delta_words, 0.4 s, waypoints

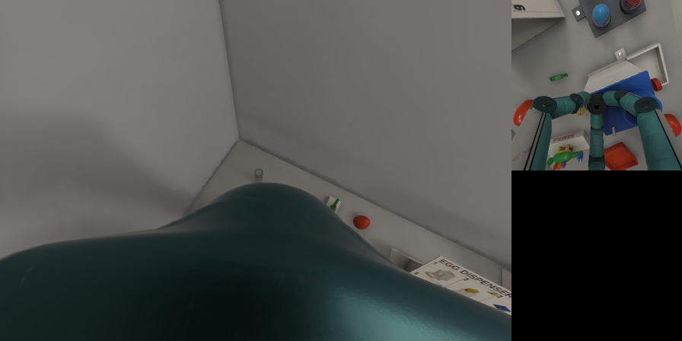R 436 819 -69, 6 100 -1, -100 6 -8, 20, tips 0 -18 151, 16 9 151, -15 9 151. Base. Camera 962, 0 91 42, 100 0 0

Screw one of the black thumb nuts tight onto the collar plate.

R right 0 tipaway 0 open 2t500499500i501500500m499501500 B500500500
